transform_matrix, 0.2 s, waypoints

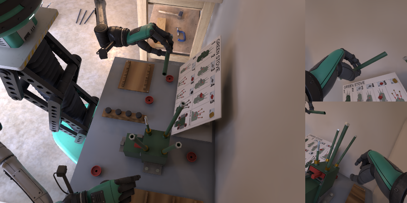R 443 -366 230, 59 49 -64, 68 14 72, 20, tips 15 23 124, 15 71 125, 7 43 74, -10 40 66, -21 39 60. L 489 22 407, 86 -11 -50, -51 -17 -84, 9, tips 15 -33 124, 24 -57 126, 6 -58 125, -10 -42 56, -22 -41 51. Base. Camera 511 -445 883, -7 49 -87, 99 17 2
right matrix: -0.448 0.675 0.585 0.443 0.858 0.142 0.494 -0.366 0.250 0.724 -0.643 0.230; gripper: 0.020; thumb: 0.015 0.023 0.124; index: 0.015 0.071 0.125; middle: 0.007 0.043 0.074; ring: -0.010 0.040 0.066; little: -0.021 0.039 0.060
left matrix: -0.012 -0.510 0.860 0.489 -0.980 -0.166 -0.112 0.022 0.200 -0.844 -0.498 0.407; gripper: 0.009; thumb: 0.015 -0.033 0.124; index: 0.024 -0.057 0.126; middle: 0.006 -0.058 0.125; ring: -0.010 -0.042 0.056; little: -0.022 -0.041 0.051
base: 0.000 0.000 0.000

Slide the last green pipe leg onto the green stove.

right middle: 0.006 0.044 0.074
left matrix: -0.179 -0.367 0.913 0.487 -0.984 0.068 -0.166 -0.013 -0.002 -0.928 -0.373 0.436; gripper: 0.000; thumb: 0.017 -0.046 0.120; index: 0.022 -0.049 0.123; middle: 0.006 -0.052 0.122; ring: -0.010 -0.043 0.055; little: -0.021 -0.041 0.052
